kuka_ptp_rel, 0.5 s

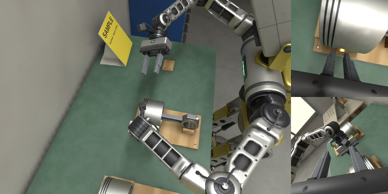R joints 110 26 -99 92 -23 31 156, 457 110 304, 3 94 -33, 87 -19 -46, 44. L joints 96 63 -99 99 -66 72 120, 446 237 79, -1 -42 -91, -100 3 0, 18. Torso joints 382. Base. Camera 360 641 878, 13 -58 -81, -98 -20 -1

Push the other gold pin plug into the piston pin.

L: PTP_REL {A1 -0.04, A2 -0.60, A3 0.07, A4 0.29, A5 -0.19, A6 -0.34, A7 0.87}
